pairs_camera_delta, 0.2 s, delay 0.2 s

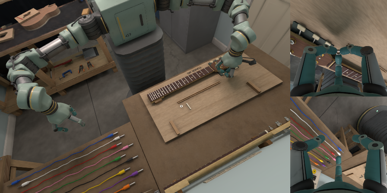R -347 127 672, 16 52 84, 69 -67 28, 80, tips 0 -48 147, 42 24 147, -42 24 147. L 460 -134 795, 16 52 84, 2 85 -53, 10, tips 0 12 132, 12 -7 132, -11 -7 132. Base. Camera 739, -16 -52 -84

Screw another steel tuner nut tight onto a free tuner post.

R: position x=+0 y=+0 z=+0 rotation rx=+0.0 ry=-0.1 rz=+0.0 grip=-1 thumb thumb_x=+0 thumb_y=+0 thumb_z=+0 index index_x=+0 index_y=+0 index_z=+0 middle middle_x=+0 middle_y=+0 middle_z=+0 | L: position x=-6 y=-24 z=+3 rotation rx=-6.6 ry=-20.7 rz=-34.0 grip=-10 thumb thumb_x=+0 thumb_y=-1 thumb_z=+0 index index_x=-3 index_y=+2 index_z=-2 middle middle_x=+2 middle_y=+2 middle_z=-2 | base forward=+0 left=+0 turn_left=+0.0
